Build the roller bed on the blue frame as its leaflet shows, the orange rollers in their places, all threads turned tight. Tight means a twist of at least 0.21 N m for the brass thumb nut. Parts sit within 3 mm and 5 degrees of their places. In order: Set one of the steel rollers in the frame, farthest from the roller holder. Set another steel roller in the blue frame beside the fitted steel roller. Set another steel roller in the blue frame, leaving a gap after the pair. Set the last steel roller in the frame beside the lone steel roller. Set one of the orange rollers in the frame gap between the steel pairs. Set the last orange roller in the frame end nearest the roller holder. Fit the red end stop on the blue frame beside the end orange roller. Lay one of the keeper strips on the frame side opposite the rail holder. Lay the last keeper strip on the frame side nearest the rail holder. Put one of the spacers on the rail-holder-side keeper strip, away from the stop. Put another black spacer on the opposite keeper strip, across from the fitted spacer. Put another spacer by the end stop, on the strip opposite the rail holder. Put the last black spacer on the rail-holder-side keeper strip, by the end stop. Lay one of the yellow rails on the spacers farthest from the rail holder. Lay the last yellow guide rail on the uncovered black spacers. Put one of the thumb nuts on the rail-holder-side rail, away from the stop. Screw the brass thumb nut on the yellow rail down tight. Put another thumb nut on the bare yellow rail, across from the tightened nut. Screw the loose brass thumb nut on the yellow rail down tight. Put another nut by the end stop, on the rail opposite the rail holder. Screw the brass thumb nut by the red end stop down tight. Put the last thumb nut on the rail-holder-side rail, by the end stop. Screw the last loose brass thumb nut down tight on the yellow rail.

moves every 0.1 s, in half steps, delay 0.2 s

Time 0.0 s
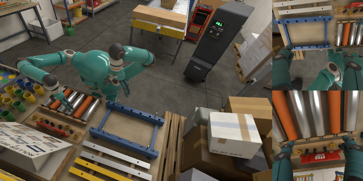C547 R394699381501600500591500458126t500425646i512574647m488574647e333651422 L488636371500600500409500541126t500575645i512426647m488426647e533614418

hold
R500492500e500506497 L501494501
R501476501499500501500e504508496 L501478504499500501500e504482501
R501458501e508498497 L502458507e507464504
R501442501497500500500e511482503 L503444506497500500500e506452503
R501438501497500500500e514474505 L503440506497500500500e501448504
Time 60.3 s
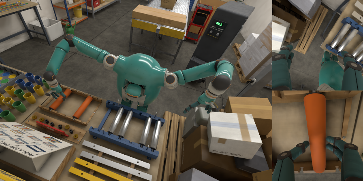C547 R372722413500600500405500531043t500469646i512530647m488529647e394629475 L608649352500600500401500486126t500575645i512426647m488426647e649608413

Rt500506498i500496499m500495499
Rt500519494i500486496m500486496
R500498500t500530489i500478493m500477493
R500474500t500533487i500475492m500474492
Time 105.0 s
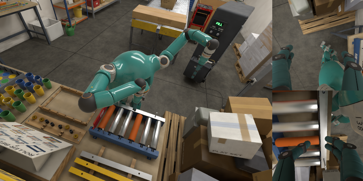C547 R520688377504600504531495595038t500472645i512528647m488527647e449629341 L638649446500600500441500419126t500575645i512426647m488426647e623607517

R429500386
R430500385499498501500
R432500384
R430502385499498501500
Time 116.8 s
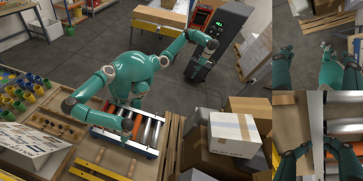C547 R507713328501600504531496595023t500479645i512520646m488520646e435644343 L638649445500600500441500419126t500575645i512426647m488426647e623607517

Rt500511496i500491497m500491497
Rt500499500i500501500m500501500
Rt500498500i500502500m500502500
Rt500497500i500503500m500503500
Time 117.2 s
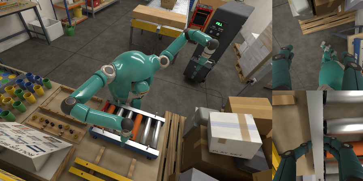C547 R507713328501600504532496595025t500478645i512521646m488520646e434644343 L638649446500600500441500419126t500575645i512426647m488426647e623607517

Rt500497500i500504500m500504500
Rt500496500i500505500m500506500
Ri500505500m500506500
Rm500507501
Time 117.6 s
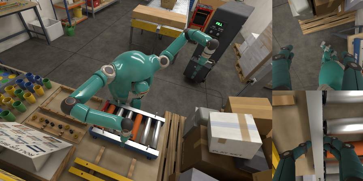C547 R506713328501600504532496595032t500474645i512524646m488523646e434644343 L638649445500600500441500419126t500575645i512426647m488426647e623607517

hold
Rm500505501
R503486500500502500500i500499500
R503464500i500499500m500502500
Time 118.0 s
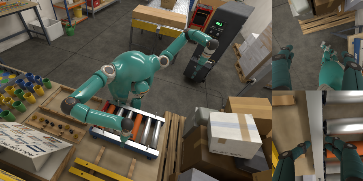C547 R506713329501600504532496595039t500472645i512528646m488528647e434644343 L638649445500600500441500419126t500575645i512426647m488426647e623607517

R503438500m500499500
R500422500m500497500
R500414500
R499416501
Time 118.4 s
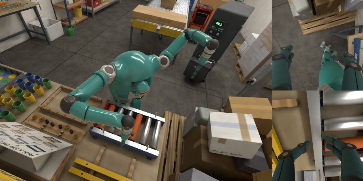C547 R507702328502600503533496594039t500472645i512527646m488529647e434640344 L638649446500600500441500419126t500575645i512426647m488426647e623607517

R500432500
R500454500
R500476500500500500500
R500492500
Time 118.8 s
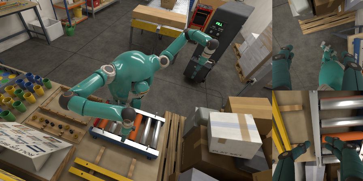C547 R507687329502600504533496594038t500472645i512527646m488527647e435634345 L638649446500600500441500419126t500575645i512426647m488426647e623607517

R500498500
hold
hold
B501501492
B503503477
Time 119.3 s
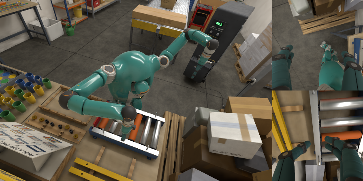C547 R507686329502600503533496594038t500472645i512527646m488527647e435634345 L638649445500600500441500419126t500575645i512426647m488426647e623607517

B506506459
B509509445
B510510437
B510509438
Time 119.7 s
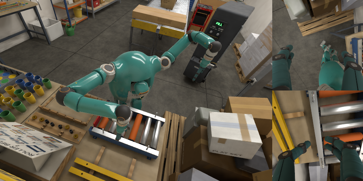C547 R497686329502600503543496590038t500472645i512527646m488527647e426634353 L639649431500600500433500426126t500575645i512426647m488426647e632607504

B509508445
B507506458
B504504475
hold
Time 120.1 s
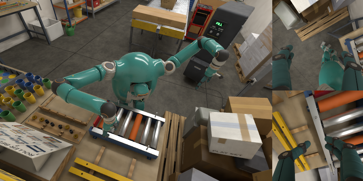C547 R482686332503600503557496582038t500472645i512527646m488527647e416634367 L639649409500600500422500438126t500575645i512426647m488426647e644607482

hold
hold
hold
hold
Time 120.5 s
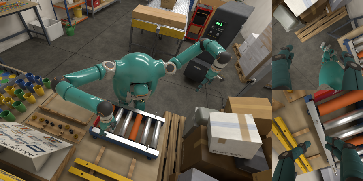C547 R480686332503600503558496581038t500472645i512527646m488527647e415634368 L639649408500600500421500439126t500575645i512426647m488426647e644607480

hold
hold
hold
R472500506500478500500t500504500i500496500m500495500
R439502514500452500500
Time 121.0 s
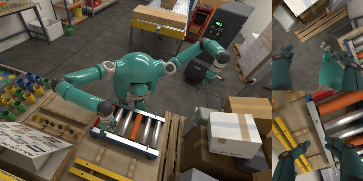C547 R480686332503600503558496581038t500472645i512527646m488527647e415634368 L639649408500600500421500439126t500575645i512426647m488426647e644607480

R407502518499428499500t500504500i500496500m500495500
R387502524499412499500t500504499m500497499
R380502526499406499500t500502500i500498500m500499500
R383502526497406500500t500505499i500496499m500495499
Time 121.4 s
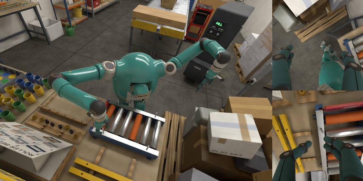C547 R466686335502600503522497597030t500476645i512523646m488523647e404633381 L639649407500600500421500439126t500575645i512426647m488426647e644607480

R387502524497408500500t500499500i500501500m500501500
R389502523497408500500t500505499i500496499m500495499
R393504521499408499500t500498501i500501501m500502501
R403508520497406500500
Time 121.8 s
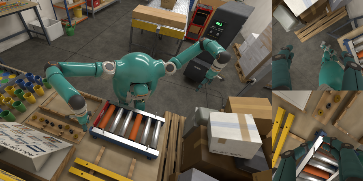C547 R441687340500600502456499590025t500479645i512521646m488520646e395628401 L639649408500600500421500439126t500575645i512426647m488426647e644607480

R414516520497406500500
R425534517497424500500m500501500
R438554512497444500500
R458576509500460500500e496508507
